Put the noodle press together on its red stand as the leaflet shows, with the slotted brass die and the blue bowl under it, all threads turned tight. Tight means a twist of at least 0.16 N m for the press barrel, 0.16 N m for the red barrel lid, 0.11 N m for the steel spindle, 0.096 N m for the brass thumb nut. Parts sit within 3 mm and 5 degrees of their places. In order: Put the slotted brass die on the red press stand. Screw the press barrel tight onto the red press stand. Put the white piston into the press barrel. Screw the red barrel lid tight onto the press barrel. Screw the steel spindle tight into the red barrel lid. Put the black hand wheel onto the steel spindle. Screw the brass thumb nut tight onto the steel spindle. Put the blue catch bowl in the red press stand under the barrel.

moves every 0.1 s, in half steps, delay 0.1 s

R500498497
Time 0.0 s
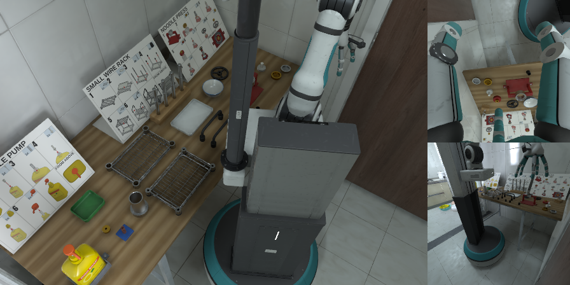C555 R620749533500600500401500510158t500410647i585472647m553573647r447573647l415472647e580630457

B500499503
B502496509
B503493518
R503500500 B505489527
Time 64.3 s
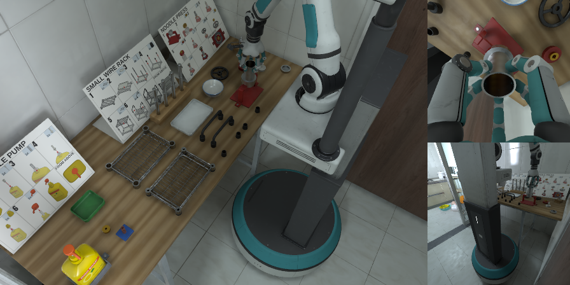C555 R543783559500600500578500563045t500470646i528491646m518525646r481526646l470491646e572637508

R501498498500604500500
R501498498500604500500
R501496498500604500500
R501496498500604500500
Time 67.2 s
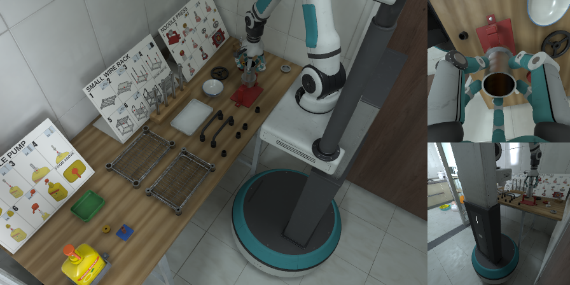C555 R543783559500600500513500599058t500463646i535489646m522530647r478530646l465489647e572637508

R503498500500398500500
R503498500500398500500
R503500500500396500500
R501500498500396500500
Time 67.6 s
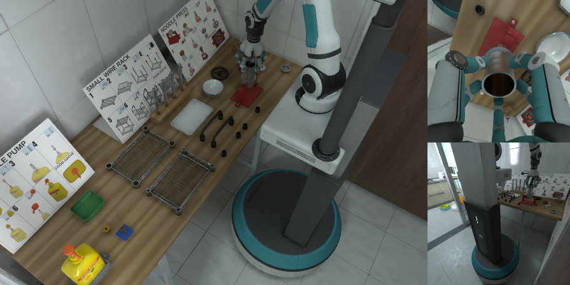C555 R544783559500600500440500580058t500463646i535489646m522530647r478530646l465489647e572637508

R501498498500396500500
R501498498500396500500
R503498500500396500500
R503498500500396500500
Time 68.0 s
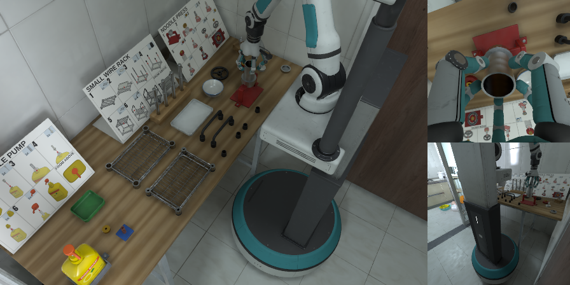C555 R543783559500600500401500513058t500463646i535489646m522530647r478530646l465489647e572637508

R501498498500398500500
R500498500500398500500
R500500500502396501500
R503500500502396501500
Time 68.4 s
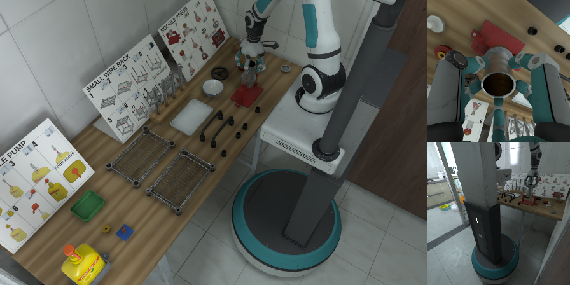C555 R543783559500600500420500440058t500463646i535489646m522530647r478530646l465489647e572637508

R504498498500396500500
R501498498500396500500
R501498498500398500500
R501498498500398500500
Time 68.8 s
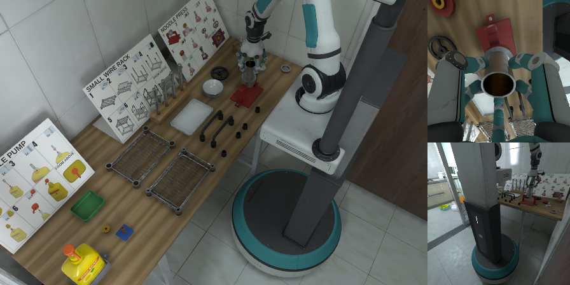C555 R543783559500600500486500401058t500463646i535489646m522530647r478530646l465489647e572637508

R503498500500416500500
R503498500502456501500
hold
hold
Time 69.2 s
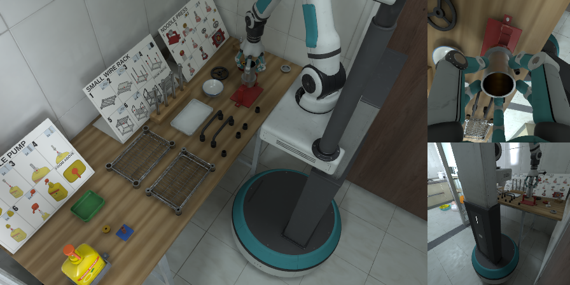C555 R544783559500600500534500406058t500463646i535489646m522530647r478530646l465489647e572637508

R501500498
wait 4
Rt500502500i498500500m498497499r502498500l503501500
Rt500504500i496501500m497495499r503497500l505501500
R501500498500502500500m497496500r503497500
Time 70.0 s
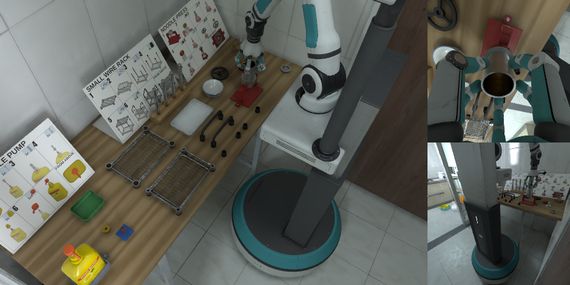C555 R543783559500600500533500406056t500464646i534489646m521529647r479529646l466489647e572637508

Rt500504500i496501500m498496500r503496500l505501500
R501498498500506500500t500504500i496501500m498497500r503496500l501500500
R501498498500514500500t500499500i501500500m500501500r503496500
R503500500500540500500t500502499i497501499m497497499r501497499l504501498
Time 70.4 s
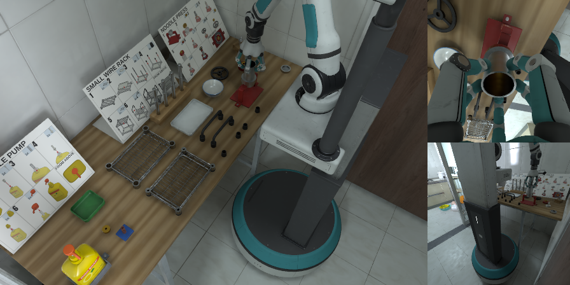C555 R543783559500600500530500404049t500467647i531490647m519526647r482526647l469490647e572637508

R503500500500568500500t500507497i491503496m494492496r504493496l511504496
R503498500500588500500t500511496i486505494m491487494r507489494l515505494
R503498500500598500500t500511495i486505494m491487493r508487493l516505493
R501498498500602500500t500510496r508488494
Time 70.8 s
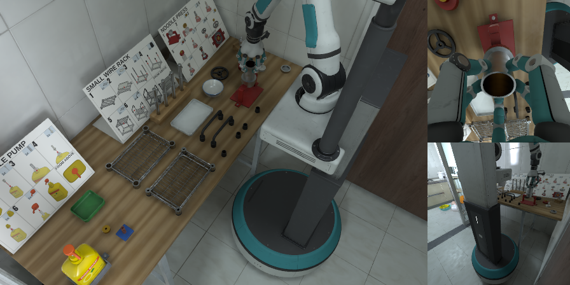C555 R543784559500600500477500403046t500468646i530490646m518525646r482525646l470491646e572637508

R501498498500604500500m491488494
R503498500500604500500
R504498498500604500500r508488494
R504496498500604500500
